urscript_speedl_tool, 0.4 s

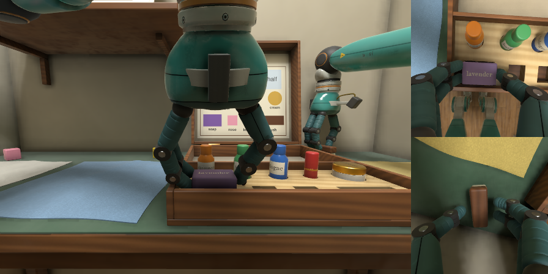R 346 79 492, 0 100 2, -93 1 -36, 42, tips 0 -30 146, 12 29 147, -12 29 147. L 10 69 198, 1 93 37, 100 -1 -1, 47, tips 0 32 145, 12 -32 146, -12 -32 146. Base. Head 0 7. Camera 118, 0 12 99, 100 0 0

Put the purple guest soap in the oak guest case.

speedl(in_tool([0.000, 0.000, 0.000, 0.00, 0.00, 0.00]), a=5) # right
rq_move(170) # right
set_thumb([0.000, 0.000, 0.000]) # right
set_index([0.000, 0.000, 0.000]) # right
set_middle([0.000, 0.000, 0.000]) # right
speedl(in_tool([0.000, 0.000, 0.000, 0.00, 0.00, 0.00]), a=5) # left
rq_move(139) # left
set_thumb([0.000, 0.068, 0.010]) # left
set_index([0.000, -0.027, 0.006]) # left
set_middle([0.000, -0.027, 0.006]) # left
set_base([0.000, 0.000, 0.000])
set_head([0.00, 0.00])
